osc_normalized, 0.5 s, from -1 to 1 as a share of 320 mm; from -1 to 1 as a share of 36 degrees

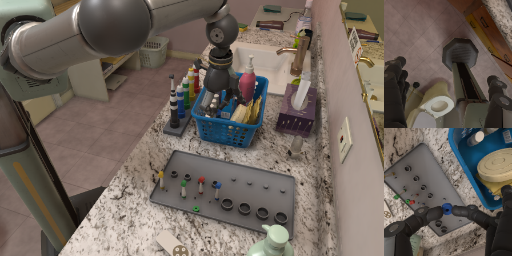R 491 -387 209, 2 0 -100, 94 34 2, 11, tips 0 -16 129, 23 87 141, 0 13 131, -23 89 140. L 301 205 345, 0 0 -100, 0 -100 0, 126, tips 0 76 145, 23 -74 147, 0 -74 147, -23 -74 147. Base. Camera 162 -924 670, 32 70 -64, 91 -42 0

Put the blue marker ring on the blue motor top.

[-0.025, 0.422, 0.163, 0.009, 0.003, 0.815, 1.00, 0.000, 0.000, 0.000, 0.000, 0.000, 0.000, 0.000, 0.000, 0.000, 0.000, 0.000, 0.000, 0.000, 0.002, 0.000, 0.000, 0.000, 0.000, -1.00, 0.000, 0.000, 0.000, 0.000, 0.000, 0.000, 0.000, 0.000, 0.000, 0.000, 0.000, 0.000, 0.000, 0.000, 0.000]
